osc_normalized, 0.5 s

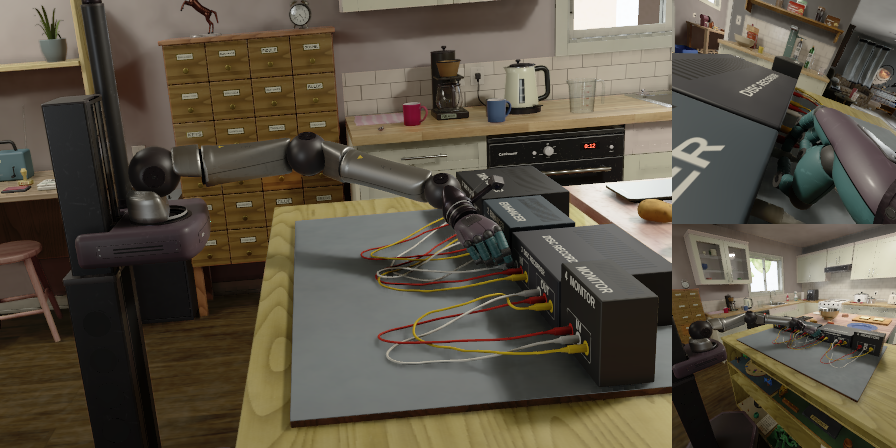R 772 -342 42, 38 -40 -83, -3 -91 42, 0, tips 16 36 106, 18 56 108, 6 46 63, -10 43 56, -22 41 51. Base. Camera 417 -1658 547, 2 96 -28, 100 -5 -8

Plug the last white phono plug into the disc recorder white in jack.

[-0.005, -0.003, 0.003, 0.000, 0.000, 0.000, 0.79, -0.024, -0.176, 0.094, -0.035, 0.177, 0.091, 0.000, -0.006, 0.024, 0.001, -0.014, 0.020, -0.002, -0.006, 0.019, 0.000, 0.000, 0.000]
